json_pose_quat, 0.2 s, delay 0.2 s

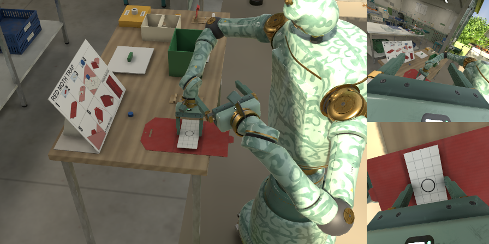R 421 -209 22, 12 32 -94, 93 -36 -1, 79. L 432 169 511, 16 -98 -7, -98 -17 13, 110. Base. Camera 722 1006 1201, -17 -73 -67, -97 24 -2
{"right": {"position": [0.421, -0.209, 0.022], "rotation": [0.099, -0.814, -0.555, -0.140], "gripper": 0.079}, "left": {"position": [0.432, 0.169, 0.511], "rotation": [0.473, 0.586, -0.438, 0.491], "gripper": 0.110}, "base": [0.000, 0.000, 0.000]}

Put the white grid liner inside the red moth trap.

{"right": {"position": [0.421, -0.209, 0.019], "gripper": 0.096}, "left": {"position": [0.431, 0.169, 0.511]}, "base": [0.000, 0.000, 0.001]}
